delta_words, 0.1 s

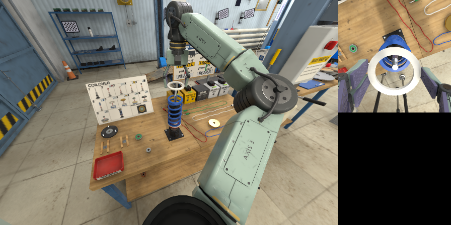R 32 247 495, 0 100 0, 100 0 -4, 82. Base. Head 17 41. Camera 624, 0 66 76, 100 0 0

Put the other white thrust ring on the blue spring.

R right 1 down 38 tipaway 0 close 13 B500500500 E499500
